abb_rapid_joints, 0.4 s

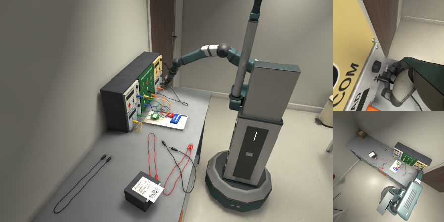R joints -84 59 61 38 106, 110 748 40, -53 53 -67, 77 -5 -64, 1, tips 17 34 106, 22 56 108, 6 45 62. Torso joints 620. Base. Camera -1319 264 857, 78 24 -58, 30 -95 0
MoveAbsJ [-84.0,58.6,60.9,37.6,106.3], vmax, fine, tool0;
g_MoveTo 1.3;
Set_thumb [17.3,34.5,106.0];
Set_index [21.6,56.5,108.3];
Set_middle [6.2,45.0,62.4];
Set_torso [619.9];
Set_base [0.0,0.0,0.0];

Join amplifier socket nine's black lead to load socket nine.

MoveAbsJ [-84.1,58.8,60.3,37.8,106.2], vmax, fine, tool0;
g_MoveTo 10.1;
Set_thumb [16.8,27.4,106.8];
Set_index [18.3,63.6,107.7];
Set_middle [6.2,44.5,64.9];
Set_base [0.1,0.0,0.0];
